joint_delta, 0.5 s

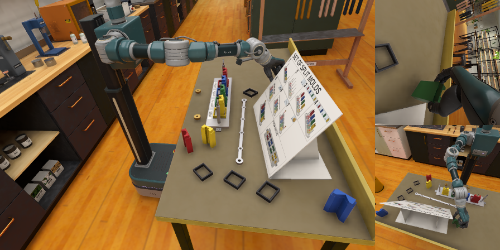R joints 90 13 -104 42 101 -38 -49, 803 -48 945, 43 -27 -86, 41 91 -8, 49, tips 16 15 124, 24 79 125, 7 79 125, -10 41 58, -21 40 53. Torso joints 686. Base. Camera 674 -1013 1481, -27 73 -62, 96 23 -14

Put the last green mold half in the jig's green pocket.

R512506491514509497504486t502526495i499486498m500487497r499501498l500502498 B500500500
